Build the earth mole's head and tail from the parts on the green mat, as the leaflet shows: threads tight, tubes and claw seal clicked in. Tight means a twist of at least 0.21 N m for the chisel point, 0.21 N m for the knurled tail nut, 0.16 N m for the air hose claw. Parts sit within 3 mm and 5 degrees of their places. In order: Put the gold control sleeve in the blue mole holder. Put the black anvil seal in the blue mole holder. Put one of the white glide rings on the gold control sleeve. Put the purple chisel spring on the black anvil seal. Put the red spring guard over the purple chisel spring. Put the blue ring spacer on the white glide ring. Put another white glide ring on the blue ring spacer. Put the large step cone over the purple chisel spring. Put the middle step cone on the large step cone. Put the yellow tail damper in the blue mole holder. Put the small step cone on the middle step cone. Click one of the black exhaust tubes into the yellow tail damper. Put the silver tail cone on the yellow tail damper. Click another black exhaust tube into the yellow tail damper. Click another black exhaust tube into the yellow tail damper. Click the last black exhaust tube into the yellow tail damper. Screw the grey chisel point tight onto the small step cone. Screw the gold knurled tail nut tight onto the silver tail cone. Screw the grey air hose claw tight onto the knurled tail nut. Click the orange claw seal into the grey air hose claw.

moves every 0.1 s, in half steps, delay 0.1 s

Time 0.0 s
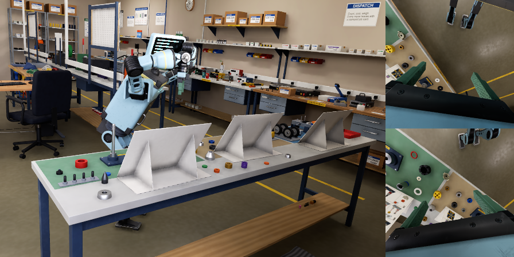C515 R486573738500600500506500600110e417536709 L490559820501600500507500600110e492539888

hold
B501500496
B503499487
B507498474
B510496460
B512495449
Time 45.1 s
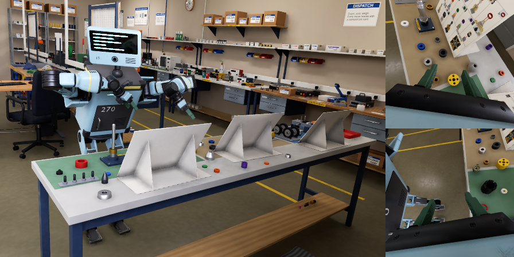C515 R416601722546573551574500433071e323558657 L511605719567573510515500401059e497560786

L550476543500452500500e486462503
L537482534500464500500e487472498
L523488521500478500500e491480500
L509494509500490500500
hold
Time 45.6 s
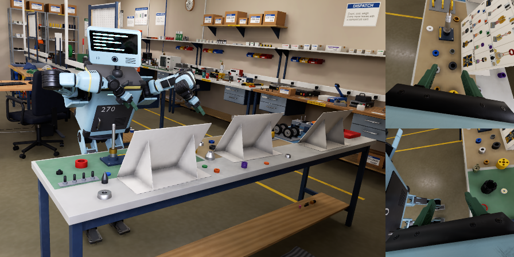C515 R416600722546573551574500433071e323558657 L521600728560573532547500412059e493550787

hold
hold
B503499500
B511497500
B522494500
B533492500
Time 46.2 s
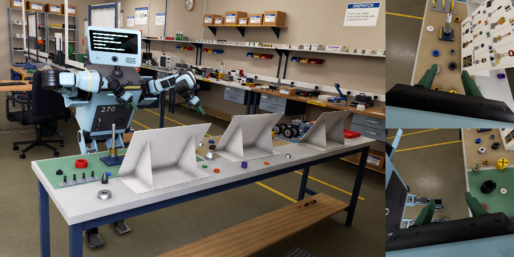C515 R416600720546573551574499433071e325558652 L522600726560573532547500412059e495551782

B543489500
B552487500
B557485500
B561484500
B562484500
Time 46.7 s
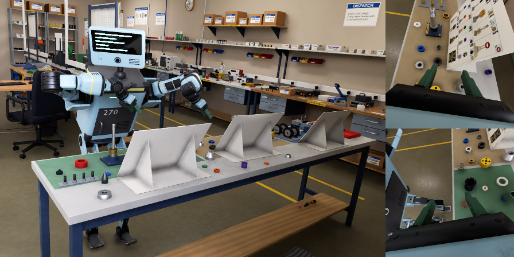C515 R428601694546573551574500433071e337558626 L534601700560573532547500412059e507551755

B562484500
B558485500
B552486501
B545488501
B536490500
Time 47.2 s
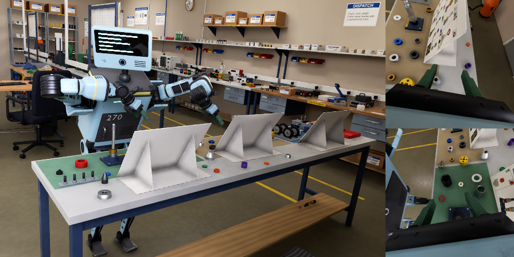C515 R441601664546573551575500433071e350558597 L547601670560573533548501412059e520551727

B526493500
B514497500
hold
hold
hold
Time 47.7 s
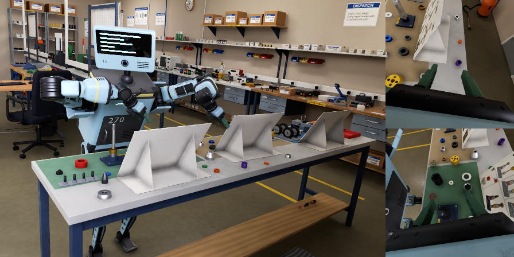C515 R445601655546573551575500433071e353558590 L551601662560573533548500412059e523551720

hold
hold
hold
hold
R498518488 L523502496
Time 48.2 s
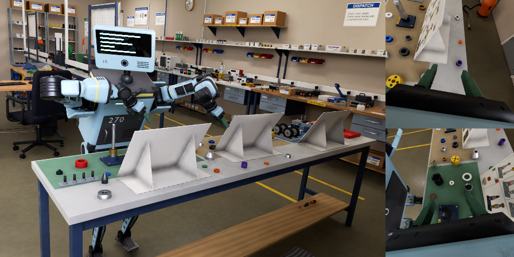C515 R445601656546573551575500433071e353558590 L551601662560573533547500412059e523551720

R497540470 L551508492
R495562450 L573532487
R492576440 L579556486499502498500
R492586436e469554490 L572580489
R492586436498502501500e475546493 L559594490
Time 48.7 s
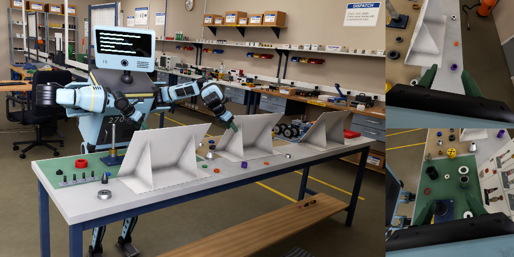C515 R444615645546573551575500433071e347571587 L567610659560573532547500412059e524559716

R491588434e476546498 L548602491
R492584436 L540604494
R494564448 L532580491
R494550464 L520566495
R496524481 L511532499
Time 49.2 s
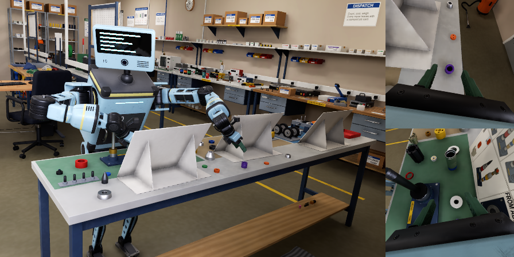C515 R442636629546573551574500433071e342582587 L578635657560573533547501412059e525573710

L503510501
L500500500
hold
R503504501 L500504500
R510528506 L505516502
